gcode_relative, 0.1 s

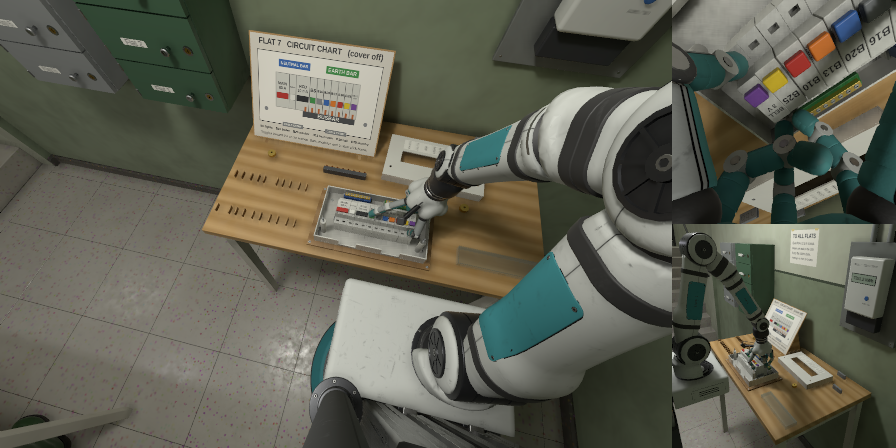R 409 80 81, 12 11 -99, 99 0 12, 43, tips 0 -56 142, 111 -36 130, 9 13 147, -10 13 147, 20 7 93. Base. Camera 2 201 760, 43 10 -90, 23 -97 0

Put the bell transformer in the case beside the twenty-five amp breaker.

G91 G1 X0.0 Y-0.3 Z1.7 A0.0 B0.0 C0.0 S42.6
M100 (thumb) 0.0 -1.2 3.5
